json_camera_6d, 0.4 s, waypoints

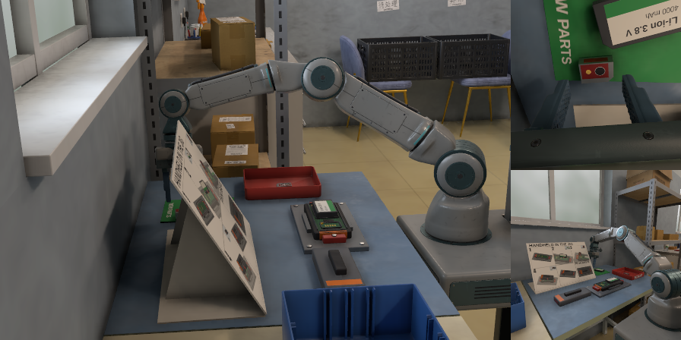R -179 63 1633, 5 99 13, 99 -7 15, 54. Base. Camera 1432, -3 -95 -31
{"arm": {"position": [-0.179, 0.063, 1.633], "rotation": [-0.159, -0.123, 0.980, 0.986, -0.075, 0.150], "gripper": 0.054}, "base": [0.000, 0.000, 0.000]}

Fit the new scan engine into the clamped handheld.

{"arm": {"position": [-0.178, 0.080, 1.639], "rotation": [-0.148, -0.129, 0.981, 0.987, -0.078, 0.139], "gripper": 0.050}, "base": [0.000, 0.000, 0.000]}
